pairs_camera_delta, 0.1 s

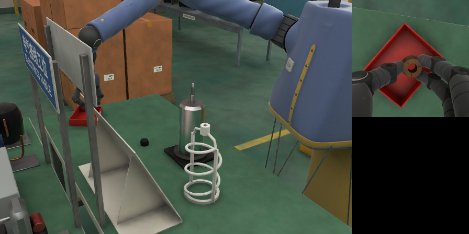R -406 -61 1572, -16 73 67, 82 -29 50, 19, tips 0 -21 176, 15 21 178, -15 20 178. Camera 720, 1 -90 -44

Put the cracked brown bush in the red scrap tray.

position x=-1 y=+6 z=+0 rotation rx=-0.9 ry=-21.7 rz=-10.4 grip=-15 thumb thumb_x=+0 thumb_y=+29 thumb_z=-14 index index_x=+0 index_y=-23 index_z=-10 middle middle_x=+0 middle_y=-22 middle_z=-9
